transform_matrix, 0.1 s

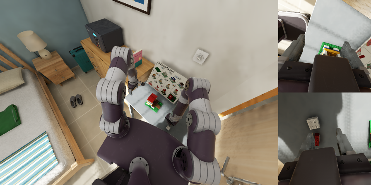R 315 -114 79, -1 0 -100, 41 91 0, 56. L 422 287 205, 1 0 -100, 100 -9 1, 94. Base. Camera 5 31 935, 48 23 -85, 43 -90 0
right matrix: -0.914 0.406 -0.012 0.315 0.406 0.914 0.003 -0.114 0.012 -0.002 -1.000 0.079; gripper: 0.056
left matrix: 0.087 0.996 0.010 0.422 0.996 -0.087 0.003 0.287 0.004 0.010 -1.000 0.205; gripper: 0.094
base: 0.000 0.000 0.000

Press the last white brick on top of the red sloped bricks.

right matrix: -0.909 0.417 -0.007 0.295 0.417 0.909 -0.005 -0.136 0.005 -0.007 -1.000 0.062
left matrix: 0.087 0.996 0.009 0.422 0.996 -0.087 0.003 0.287 0.004 0.009 -1.000 0.205
